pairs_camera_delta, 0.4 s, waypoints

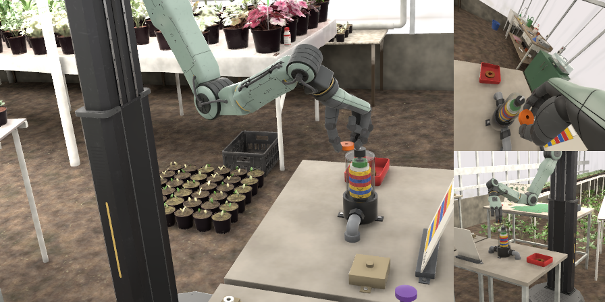R 302 -20 1502, 9 92 37, 92 -22 34, 29, tips 20 31 148, 31 80 150, 8 79 150, -13 51 67. Base. Camera 815, -9 -92 -37

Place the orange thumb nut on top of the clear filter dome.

position x=+39 y=-29 z=+37 rotation rx=-0.4 ry=-8.1 rz=-3.3 grip=-16 thumb thumb_x=+2 thumb_y=+19 thumb_z=-5 index index_x=-2 index_y=-12 index_z=-3 middle middle_x=-1 middle_y=-8 middle_z=-3 ring ring_x=+0 ring_y=+0 ring_z=+0 | base forward=+0 left=+0 turn_left=+0.0
